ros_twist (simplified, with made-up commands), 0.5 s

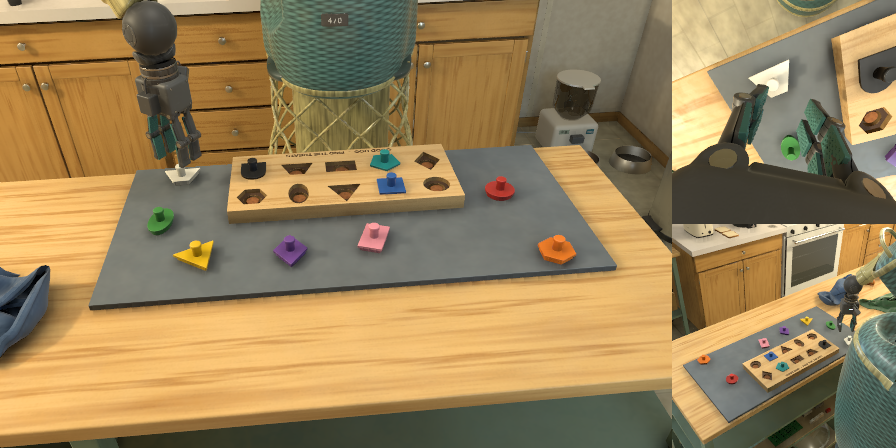R 555 -292 98, 0 0 -100, 50 87 0, 50. Base. Camera 1520 51 645, -80 -4 -60, -3 100 -2

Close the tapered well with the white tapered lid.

twist: {linear: {x: 0.002, y: -0.037, z: -0.033}, angular: {x: 0.01, y: -0.01, z: 0.08}}
gripper: {position: 0.050}
cmd_vel: {linear: {x: 0.000, y: 0.000}, angular: {z: 0.000}}
